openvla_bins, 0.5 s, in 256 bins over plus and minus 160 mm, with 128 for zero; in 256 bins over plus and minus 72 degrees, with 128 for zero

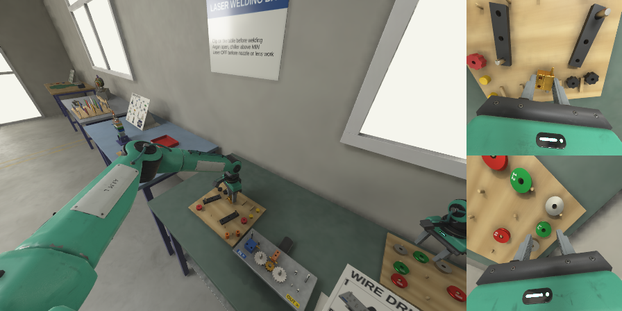R 708 342 610, 0 83 55, -12 -55 83, 51. L -7 214 861, 1 84 54, -50 -47 73, 34. Base. Camera 689, 0 -84 -55

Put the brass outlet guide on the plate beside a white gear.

128 128 128 128 128 128 118 145 94 67 129 142 137 52 128 128 128
